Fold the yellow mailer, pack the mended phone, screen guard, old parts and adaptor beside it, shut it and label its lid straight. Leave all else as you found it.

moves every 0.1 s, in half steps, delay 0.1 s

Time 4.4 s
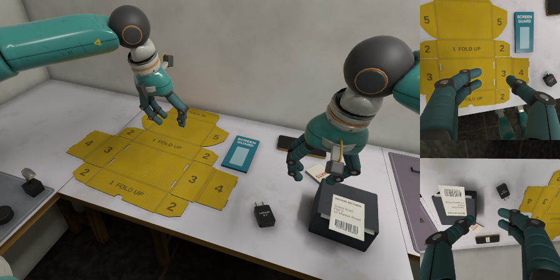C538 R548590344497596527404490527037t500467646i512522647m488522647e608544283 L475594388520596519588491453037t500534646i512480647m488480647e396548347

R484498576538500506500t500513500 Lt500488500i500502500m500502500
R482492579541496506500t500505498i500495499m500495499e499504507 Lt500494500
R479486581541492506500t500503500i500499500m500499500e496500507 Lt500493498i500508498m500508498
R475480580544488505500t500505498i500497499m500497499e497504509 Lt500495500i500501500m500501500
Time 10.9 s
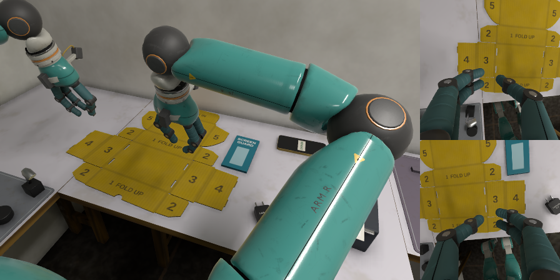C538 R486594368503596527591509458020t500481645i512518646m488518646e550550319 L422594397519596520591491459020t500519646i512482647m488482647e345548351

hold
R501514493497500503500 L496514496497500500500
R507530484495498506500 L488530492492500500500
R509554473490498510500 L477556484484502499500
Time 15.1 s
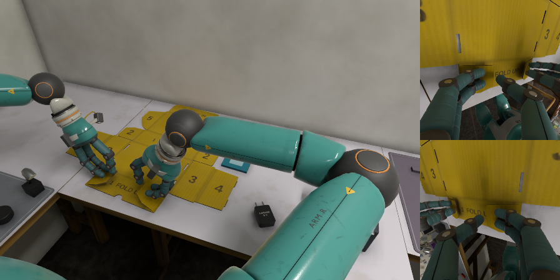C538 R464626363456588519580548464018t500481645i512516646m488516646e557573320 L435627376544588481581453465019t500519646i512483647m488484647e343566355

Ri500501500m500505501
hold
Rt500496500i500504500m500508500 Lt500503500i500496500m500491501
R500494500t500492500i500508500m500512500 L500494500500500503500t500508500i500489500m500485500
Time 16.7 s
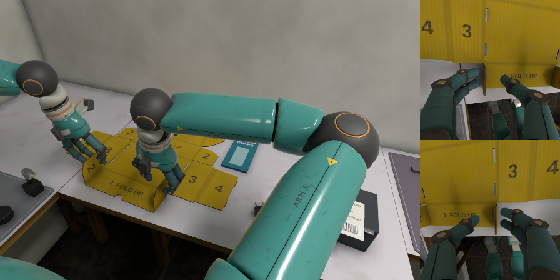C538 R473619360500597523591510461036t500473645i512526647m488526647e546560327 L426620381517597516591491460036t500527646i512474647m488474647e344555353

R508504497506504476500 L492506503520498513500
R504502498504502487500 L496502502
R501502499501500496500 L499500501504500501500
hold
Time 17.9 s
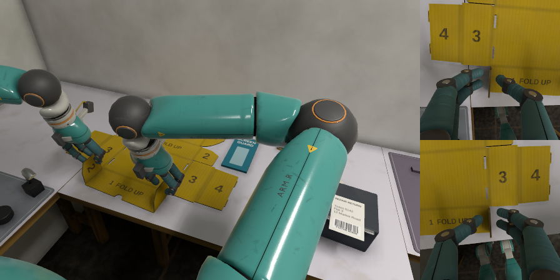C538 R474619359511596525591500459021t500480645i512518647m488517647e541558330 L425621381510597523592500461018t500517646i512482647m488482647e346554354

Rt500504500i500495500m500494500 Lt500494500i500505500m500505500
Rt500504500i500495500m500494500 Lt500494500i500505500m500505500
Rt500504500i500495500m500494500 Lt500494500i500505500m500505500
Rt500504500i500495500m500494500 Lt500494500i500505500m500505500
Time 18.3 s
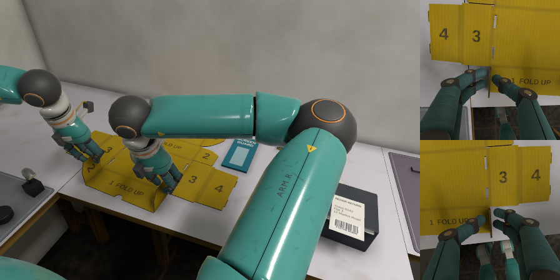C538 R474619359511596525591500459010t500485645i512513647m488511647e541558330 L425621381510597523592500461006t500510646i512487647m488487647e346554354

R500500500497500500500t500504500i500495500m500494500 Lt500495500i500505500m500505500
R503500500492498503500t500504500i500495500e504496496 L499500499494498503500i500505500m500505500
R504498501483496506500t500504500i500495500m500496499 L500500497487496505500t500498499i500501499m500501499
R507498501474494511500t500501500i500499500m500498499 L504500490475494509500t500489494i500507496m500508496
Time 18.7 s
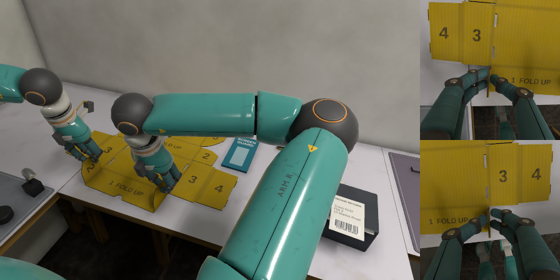C538 R475619359509598519592500461001t500488645i512508647m488506647e542558329 L425621381508598519593500462000t500508647i512490647m488490647e348553354

R508498500462492514500t500508496i500494497m500491496 L504498484464492513500t500480488i500514493m500514492e539496517
R511498500458490516500t500517491i500487493m500484492 L505498483458492516500t500475484i500519491m500520490e547496520
R510498501458490516500t500523486i500483490m500479488 L505498483457492514500t500476486
R509500503458490516500t500522488i500484492 L506500481457490514500
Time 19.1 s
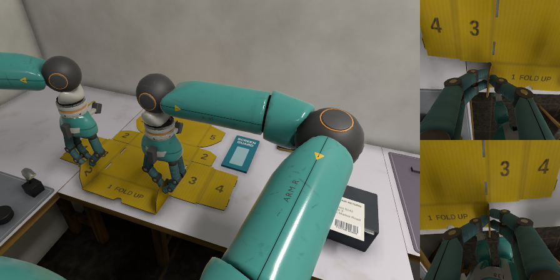C538 R477619359497599490594500467000t500491644i512505645m488505647e544562329 L425620376497599490595500468000t500505645i512491646m488491646e357554358

R507502504458490513500m500479489 L505502483457490514500t500478486
R509504505459490511500 L504506487457492511500
R509508508459492511500 L504508493458492510500
R506510517465494508500 L506510505464494510500
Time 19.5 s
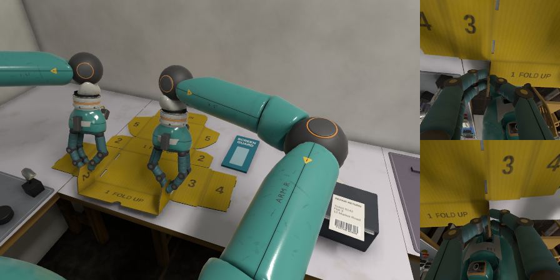C538 R478619359489591459597500474000t500491644i512505645m488505647e540569333 L426620373490591459597500476000t500505645i512491645m488491647e366559363

R507514525472496507500 L509514517471498508500
R507518531483498503500 L508518527483500503500
R508520538 L508520532493500502500
R507522537 L508522532
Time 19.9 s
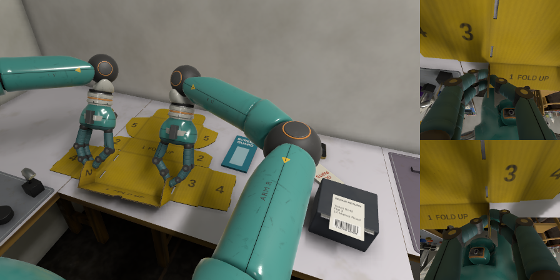C538 R479620365486583447597501476000t500491644i512505646m488504646e533573337 L428621378488584447597500477000t500505645i512491646m488491646e376564365

R505524532 L508524529
R505526530e482500508 L507526528
R507528528e485498508 L508526527
R505528524e487496505 L505528524
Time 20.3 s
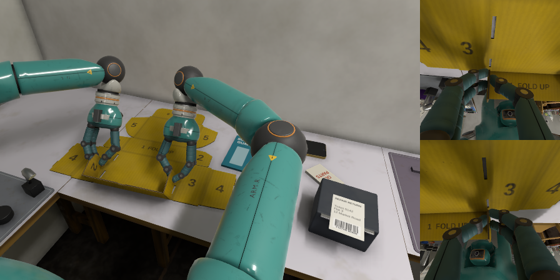C538 R480623370486583446597501477000t500490645i512505646m488504646e529573339 L430625383487583446597500476000t500505645i512491647m488491645e382567366

R504532520503502497500e487502505 L504532520
R502528515 L503528517
R503526514 L503526514
R502520510t500523487m500482491 L502520510t500478487m500518493
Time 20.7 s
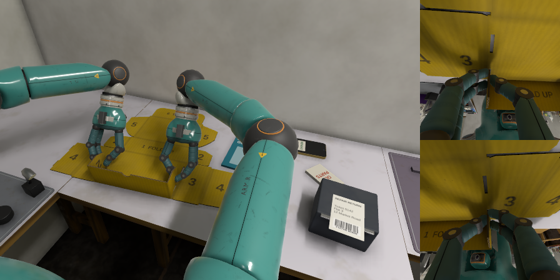C538 R481627373486583446597501477000t500490645i512504645m488504645e526574340 L430629386487583446597500476000t500505645i512491647m488491645e385570366

hold
hold
L502508504
R500502503500500500500
hold
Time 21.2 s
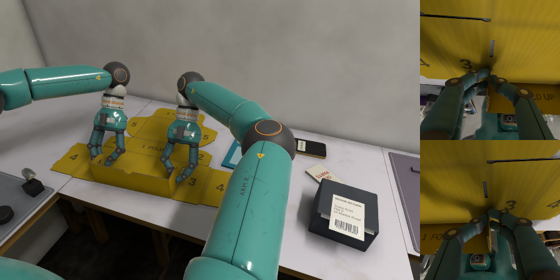C538 R481628373486583445597501477000t500490645i512504646m488504645e526575340 L430629386487583446597500476000t500505645i512491647m488491645e385570367

hold
Li500519490m500517494
R501502501500500500500
hold
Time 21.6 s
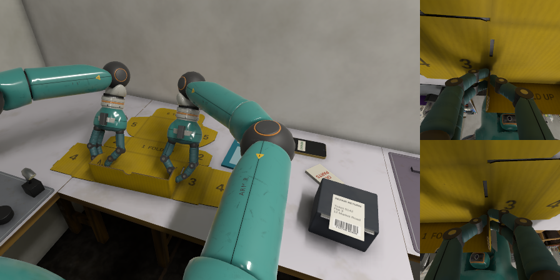C538 R482628373485582444597502477000t500490645i512504646m488504645e526575341 L430629386487583446597500476000t500505645i512491647m488491645e385570366

R499502501
Rt500523486m500483492
R501500501500500500500
hold
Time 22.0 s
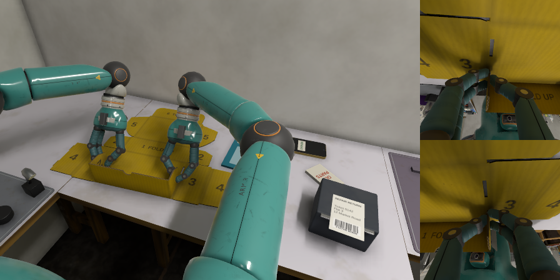C538 R482628373485581444597502477000t500490645i512504646m488504645e526575341 L430629386487583446597500476000t500505645i512491647m488491645e385570366

R499502501
hold
hold
hold
R500504503506502497500t500516492i500490495m500489495 L500508506t500485492i500513493m500511496
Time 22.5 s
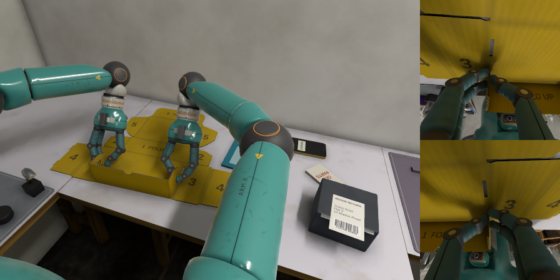C538 R482628373485581443597502477000t500490645i512504646m488504645e525575341 L430629386487583446597500476000t500505645i512491647m488491645e385570367

R499508504508504494500t500504498i500498499m500497499 Lt500496498i500503498m500503499
R499506504507504496500t500499500i500501500m500501500 L502506504t500501500i500499500m500499500
Rt500498500i500502500m500502500 Lt500502500i500498500m500498500
R503502503t500497500i500504500m500503500 L500502503t500503500i500497500m500497500
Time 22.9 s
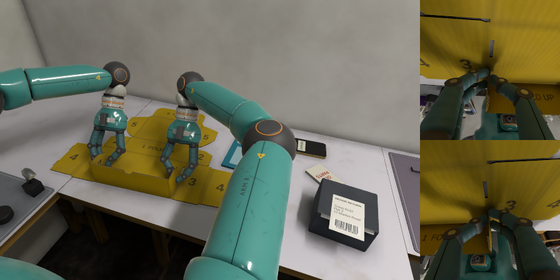C538 R481628374486583447597500476000t500488645i512506646m488506646e527574340 L431629386487583446597500477000t500507645i512490647m488490645e385570367

R503498503t500495500i500508500m500506500 L500500506t500507500i500494500m500495500
R506492511507500498500t500491500i500513500m500512500 L499492516508500497500t500512500i500490500m500491501
R511486521515500498500t500494500i500511501m500510501 L499486524514500494500t500510500i500489500m500493501
R515478531523502499500t500497500i500507501 L499480537521500489500t500506500i500495500m500497501
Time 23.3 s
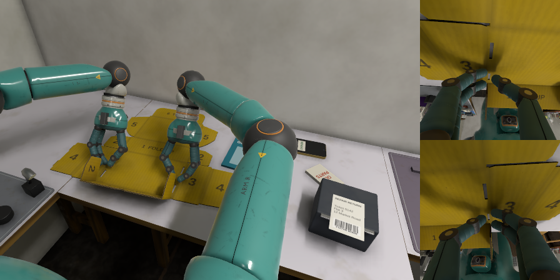C538 R482627376487586450597500475014t500482645i512514646m488513646e528573340 L431628389489586450597499477015t500515645i512484646m488483646e384568366

R521476539528502502500i500502501 L496478545525500488500i500499500
R534480543534502502500 L488480554529498483500i500502500
R548488542538504503500 L477488560532496480500
R564496543541506506500 L463494569536496476500
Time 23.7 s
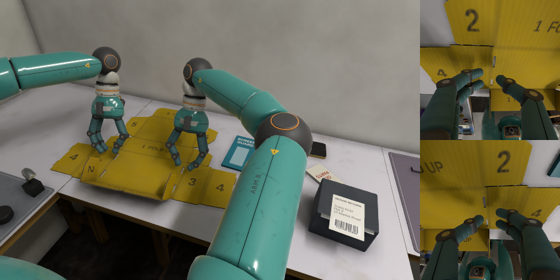C538 R488623385486595471596507475020t500480645i512518647m488518646e536568335 L429624400499594467597493477021t500519645i512481646m488482646e376564365

R574502541543506507500 L455502572536496473500
R564508534537504507500 L458510562530496476500
R546516527528502505500 L471516546522496482500
R522524518517502502500 L487522526512498490500
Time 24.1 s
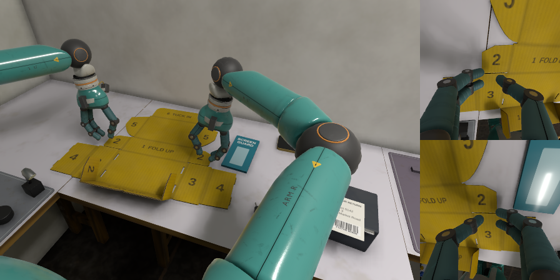C538 R502624393481598500595519475020t500480645i512518647m488518646e549568326 L421625414517598491595482477020t500519645i512482646m488482646e362565363

R503528508 L502528510507498496500
R494528503501500501500 L507528501
R493522502 L507522498500500500500
L504512498
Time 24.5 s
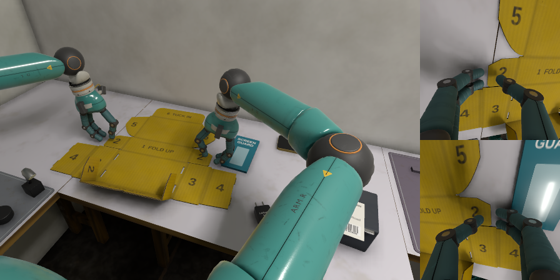C538 R503630395480598505595521475020t500480645i512518647m488518646e550571326 L421631417520598495595480477020t500519645i512482646m488482646e361568363

hold
Ri500501500 Li500500501
Lm500499501
R497506500m500501501 Li500499501
R494506500 L506506497
R490506502i500501501 L510506498m500498501
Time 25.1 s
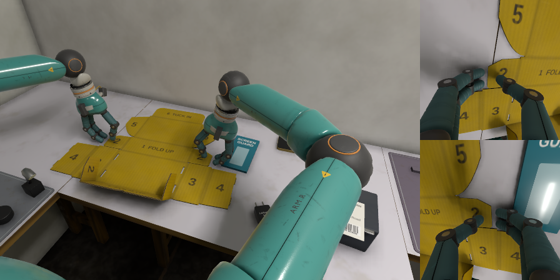C538 R503630395480598506595521475020t500480645i512518646m488518646e550571326 L421631417520598496595480477019t500519645i512482646m488483646e361568363

R483506503m500501501 L517506497i500499501
R477504504 L521506495e511494502
R479500505m500501501 L521502495i500499501
R485494505m500501501 L518494495m500499501
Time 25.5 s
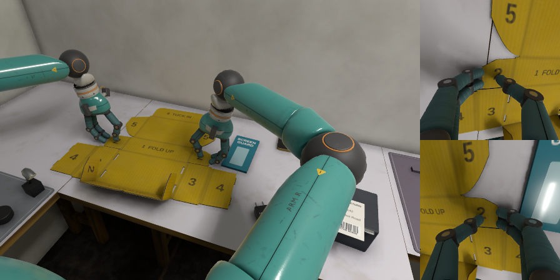C538 R500629396480598505595520475022t500480645i512520647m488520647e548571328 L424631416520598496595480477022t500519645i512480647m488480647e363566364

R486484503 L515484495
R486472503 L513474495m500503500
R483462503i500495499m500495499 L515462495i500505499m500505499
R477460504i500493498m500493498e485476508 L521460492i500507498m500507498e507490498
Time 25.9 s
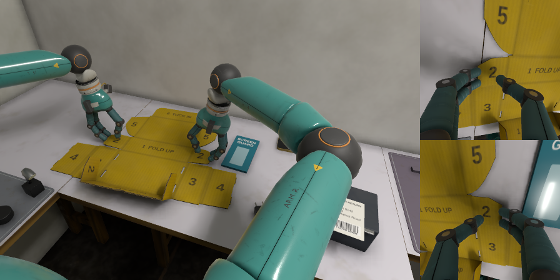C538 R498624397481598505595520475026t500480645i512524648m488524649e546569329 L426626416519598495595480477026t500519645i512476649m488476649e365564364

R469462507500500503500i500492497m500492497 L531464490i500508497m500508497e517482499
R462468508500500506500i500491497m500491497 L536468490497502494500i500509497m500510497
R458476510503500511500i500490497m500489497 L543476489495502487500i500511497m500511497
R452486510505500518500i500490497m500489497 L548486487495502482500i500511497m500511497
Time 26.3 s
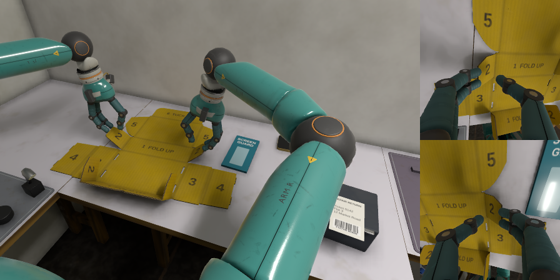C538 R493617398479598506594522475025t500480645i512522647m488523647e543565330 L431618414521598495595478477024t500519645i512478647m488478647e367561363

R452500510505500527500i500491498m500490498 L548502487493500475500i500509498m500509498
R458512510507500531500 L543512489490500469500
R464520510507500531500i500501501m500500501 L536520490490500469500i500499501m500499502
R468526508505500527500i500504502m500504502 L532528492492500473500i500496502m500496503
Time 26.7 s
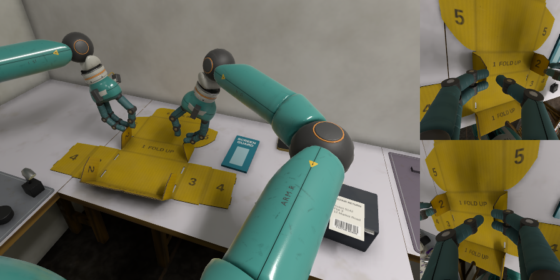C538 R482616401459590511587543477011t500480645i512509643m488509643e545570330 L442617412542590490588457478011t500519645i512491643m488491643e366566364

R475538507i500507503m500507503 L525540493i500493503m500493503
R482548505i500508503m500509503 L520546496i500492503m500491504
R486542503500500500500i500506502m500507503 L514542497501500501500m500492502
R492536500500500497500m500506502 L506536497502500504500m500493502
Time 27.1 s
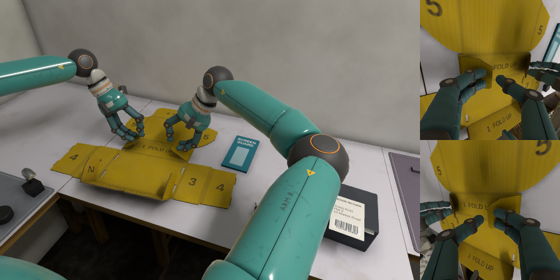C538 R478624402453588512585548477018t500481645i512516646m488516646e544575331 L446626410546588489585452479018t500519645i512484646m488485647e366571365

R497522500i500504501m500505502 L504522498m500494501
Ri500501500 Lm500495501
Ri500501500m500504501 Li500499500
hold
Rt500496501i500505500m500509501 Lt500504500i500495500m500491501
R499494501499500499500t500492500i500508500m500514500 L500494500t500508500i500491500m500486501
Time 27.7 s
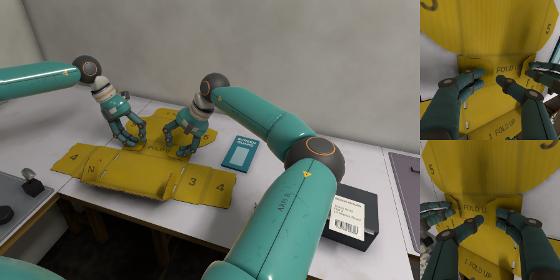C538 R477627402454588512585547477020t500480645i512518647m488518647e544576331 L447628410545588489586453479020t500519645i512483647m488482647e367572365

R496484502i500508500m500515500 L503484500i500491500m500485500
R496470502500500497500t500495500m500513500 L503470500500500503500m500487500
R501460501498500493500m500508500 L500460500502500507500i500498500m500492500
R517464497497500486500m500504500e492460500 L485464502503500514500
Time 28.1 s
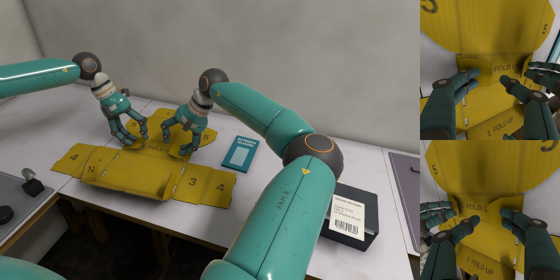C538 R477622402456589511586545477039t500473645i512526647m488532647e542573332 L447624410544589489587455479038t500527645i512474647m488468647e368569365

R532474492494498480500m500496500e492462500 L469478507504500520500m500504500
R534488490488498475500m500493500 L465496508501500528500m500507500
R527500492479498470500m500493500 L472514507494502536500m500507500
R521506492473496470500 L478528506490504540500m500505500
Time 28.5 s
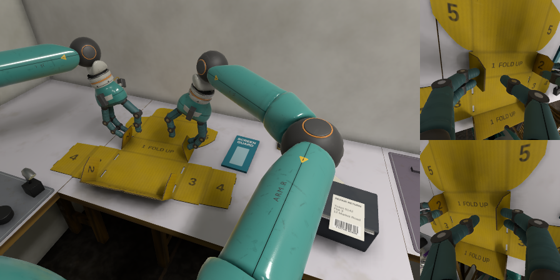C538 R483618400471596504592529475038t500473645i512526647m488530647e537566334 L441621411527596490593471478038t500527645i512474647m488470647e374564365

R520510494472496468500 L482532505490504540500
R515510495475496471500 L486530503491504536500
R510506495481498479500m500499500 L489524500493502529500
R506504497490500488500 L494512500496500516500
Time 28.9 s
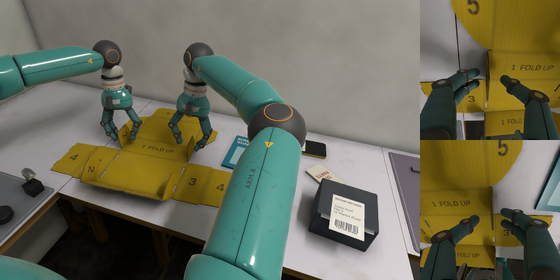C538 R488619398492598484597504475037t500473645i512526647m488527647e523565340 L436627412500598482597496476036t500527645i512474647m488474647e389566366

L499504501
hold
hold
R500500500t500504500i500496500m500495500 L501500499503500500500t500496500i500504500m500505500
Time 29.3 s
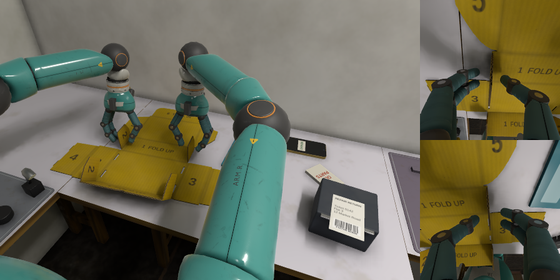C538 R488620398496598481597500475036t500473645i512526647m488526647e522565341 L435628412496598481597500477036t500527645i512474647m488474647e390567366

Rt500505500i500495500m500494500 L500500497507500498500i500505500m500506500
Rt500505500i500495500 Lt500496500i500505500
Rt500505500i500495500m500494500 Lt500496500i500505500m500506500
Rt500505500i500495500m500494500 Lt500496500i500505500m500506500
